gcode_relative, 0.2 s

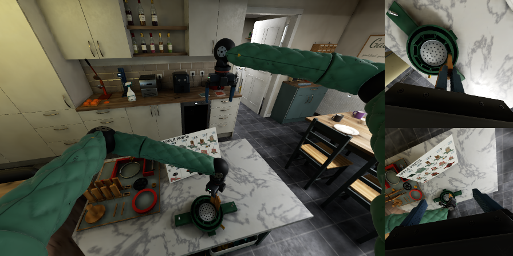R 760 -209 571, 0 0 -100, 0 -100 0, 110. L 522 -168 141, 0 0 -100, 68 -73 0, 9. Base. Camera 155 -14 824, 82 -8 -56, -10 -99 0

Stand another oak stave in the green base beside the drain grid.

T2 G91 G1 X0.0 Y0.0 Z0.0 A0.0 B0.0 C0.0 S25.7
